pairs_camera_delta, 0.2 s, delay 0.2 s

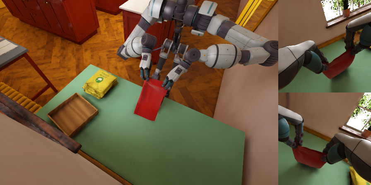R 56 -105 940, 9 79 61, -42 58 -70, 0, tips 22 50 154, 29 68 156, 5 61 155. L 177 -47 905, -33 58 74, 52 -54 66, 0, tips 21 -44 154, 31 -61 154, 6 -61 155. Base. Camera 974, 2 -58 -82

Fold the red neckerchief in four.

R: position x=-1 y=-21 z=-33 rotation rx=+8.4 ry=+3.9 rz=-2.5 thumb thumb_x=+2 thumb_y=+23 thumb_z=-8 index index_x=+0 index_y=-17 index_z=-7 middle middle_x=+1 middle_y=-8 middle_z=-4 | L: position x=+0 y=-21 z=-34 rotation rx=+8.1 ry=+3.9 rz=-2.6 grip=+1 thumb thumb_x=+3 thumb_y=-24 thumb_z=-9 index index_x=-2 index_y=+14 index_z=-6 middle middle_x=+1 middle_y=+6 middle_z=-3 | base forward=+0 left=+0 turn_left=+0.0
